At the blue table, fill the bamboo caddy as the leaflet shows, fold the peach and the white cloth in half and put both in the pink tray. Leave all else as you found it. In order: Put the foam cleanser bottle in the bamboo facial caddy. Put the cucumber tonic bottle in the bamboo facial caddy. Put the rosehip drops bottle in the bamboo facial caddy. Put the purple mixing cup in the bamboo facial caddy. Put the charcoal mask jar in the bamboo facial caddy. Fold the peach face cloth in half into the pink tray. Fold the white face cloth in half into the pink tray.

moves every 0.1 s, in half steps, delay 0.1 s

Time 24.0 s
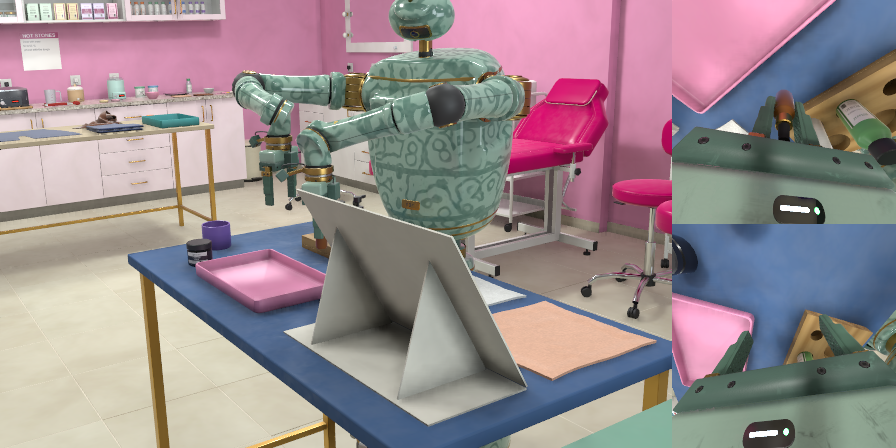C514 R461600709500600500546500589093e438533778 L487609670500600500531500595026e555536652

R386528540 L481496620500536500500e455498546
R388528539501500502506 L510506620501536502500
R395524536 L534516610501532502500
R405522532 L546520598500528500500
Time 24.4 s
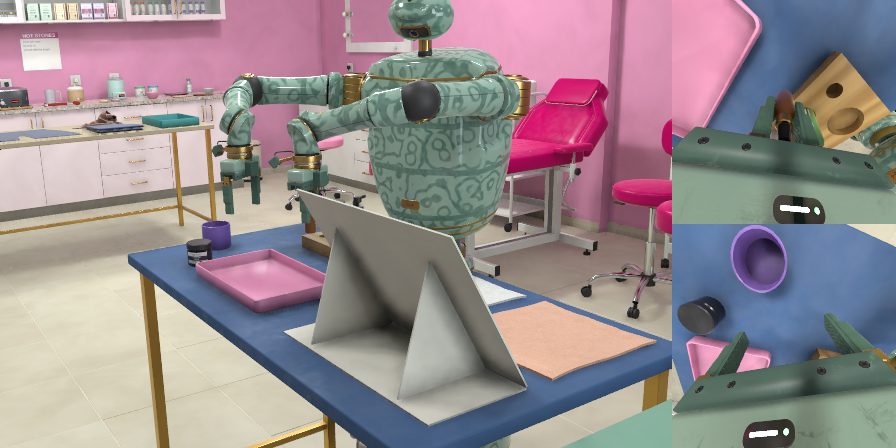C514 R436606717501600500545500589106e436535789 L482607695500600499554501584026e545535662

R429516523 L540516570502520499500
R455510516 L528512544502512499500
R479504507 L517506519
hold
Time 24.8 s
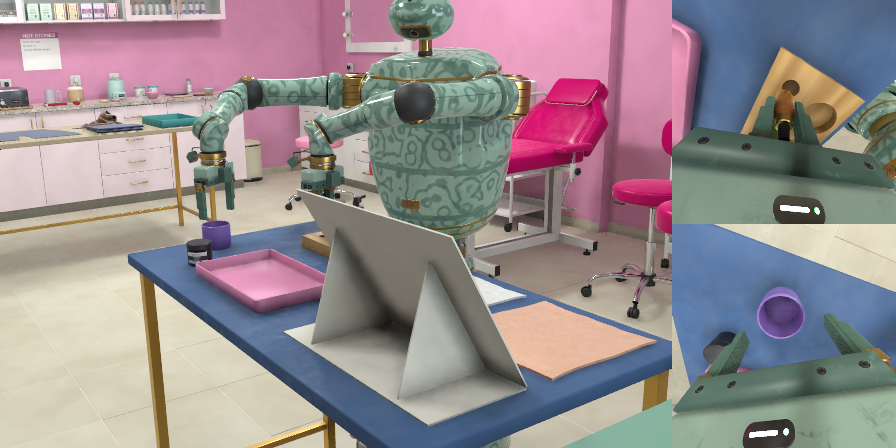C514 R420610723501600500545500589106e436537792 L490611711499600500566501575026e543536665

hold
hold
hold
hold
R501522497 L496500506498500496500
